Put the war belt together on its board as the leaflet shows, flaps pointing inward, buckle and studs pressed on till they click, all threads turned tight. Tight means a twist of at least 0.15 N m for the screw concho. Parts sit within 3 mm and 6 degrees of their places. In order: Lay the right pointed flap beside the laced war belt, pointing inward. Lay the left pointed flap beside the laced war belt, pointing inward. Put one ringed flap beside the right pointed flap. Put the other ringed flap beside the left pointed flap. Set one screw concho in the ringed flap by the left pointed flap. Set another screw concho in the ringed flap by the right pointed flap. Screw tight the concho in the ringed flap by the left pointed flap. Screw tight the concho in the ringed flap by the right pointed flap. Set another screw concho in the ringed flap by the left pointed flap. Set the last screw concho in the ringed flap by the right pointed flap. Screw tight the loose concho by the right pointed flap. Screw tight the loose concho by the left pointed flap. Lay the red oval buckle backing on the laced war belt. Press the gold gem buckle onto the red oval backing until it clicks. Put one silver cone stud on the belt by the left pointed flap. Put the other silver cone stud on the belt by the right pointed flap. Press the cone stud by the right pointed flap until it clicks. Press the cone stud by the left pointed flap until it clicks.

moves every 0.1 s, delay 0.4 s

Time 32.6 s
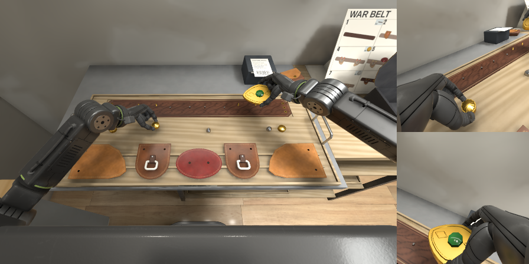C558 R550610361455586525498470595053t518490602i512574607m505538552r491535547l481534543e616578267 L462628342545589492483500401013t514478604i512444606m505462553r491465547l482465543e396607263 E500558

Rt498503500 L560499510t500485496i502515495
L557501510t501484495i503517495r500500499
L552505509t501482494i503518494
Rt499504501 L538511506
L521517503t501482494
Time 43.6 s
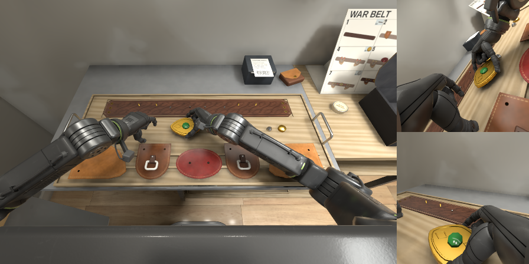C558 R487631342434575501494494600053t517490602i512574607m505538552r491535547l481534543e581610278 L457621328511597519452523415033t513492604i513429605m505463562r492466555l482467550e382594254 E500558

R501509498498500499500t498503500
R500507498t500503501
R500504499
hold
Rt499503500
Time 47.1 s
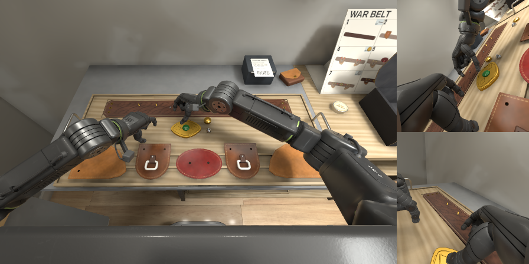C558 R478623348454587480448492585031t513508605i513566605m505537562r492533555l482533550e574593299 L457621328511597520452523415033t513492604i513429605m505463562r492466555l482467550e382594254 E500558

R485500509504479493500t499497500i499507500m500500501r500500501
R486500508504480493500t500498500
R487500507504482494500
R490500505504485495500
hold
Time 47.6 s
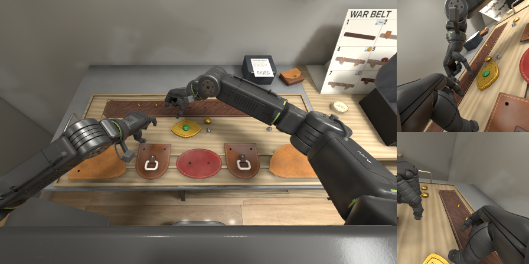C558 R472624352471592474424495565025t513513604i513564605m505537562r492534555l482533550e563587307 L457621328511597519452523415033t513492604i513429605m505463562r492466555l482467550e382594254 E500558

hold
hold
hold
hold
hold
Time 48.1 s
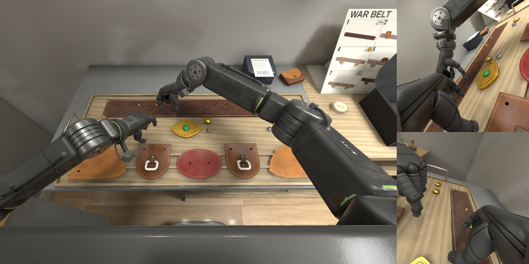C558 R468624355484595473411498547029t513511605i512568605m505537563r492534556l483532550e554584310 L457621328511597519452523415033t513492604i513429605m505463562r492466555l482467550e382594253 E500558

hold
hold
hold
R502499499
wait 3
B500500501
B500500509
B500500523
B500500538
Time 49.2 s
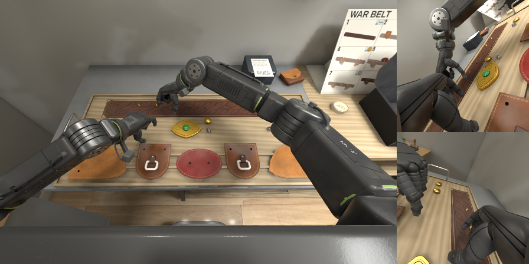C558 R468624355484595473411498546029t513511605i512568605m505537563r492534556l483532550e554584310 L457621328511597519452523415033t513492604i513429605m505463562r492466555l482467550e382594253 E500558

B500500550
B500500560
B500500567
B500500571
B500500571
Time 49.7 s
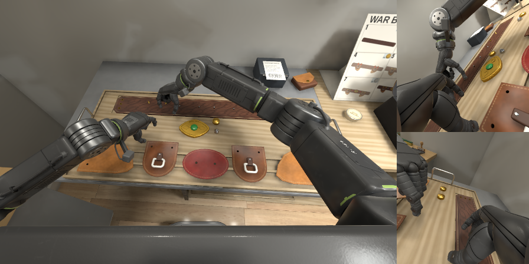C558 R468624355484595473411498546029t513511605i512568605m505537563r492534556l483532550e554584310 L457621328511597519452523415033t513492604i513429605m505463562r492466555l482467550e382594253 E500558

B500500567
B500500559
B501501549
B501501537
R501500500 B500500523
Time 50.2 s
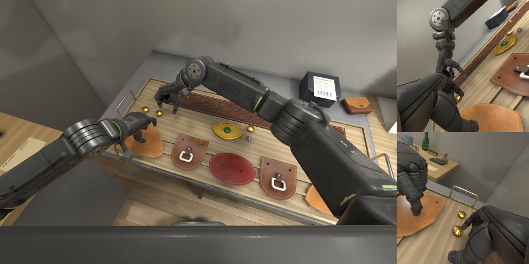C558 R468624355484595473411498546029t513511605i512568605m505537563r492534556l483532550e554584310 L457621328512597519452523415033t513492604i513429605m505463562r492466555l482467550e382594253 E500558

Re499496502
R502499499500500500500
hold
hold
hold
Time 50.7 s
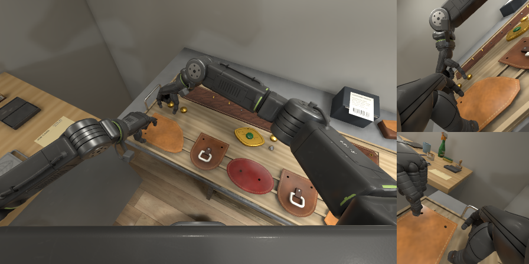C558 R469624355484595473411498546029t513511605i512568605m505537563r492534556l483532550e554584310 L457621328512597520452523415033t513492604i513429605m505463562r492466555l482467550e382594254 E500558

hold
R501499498
hold
hold
hold
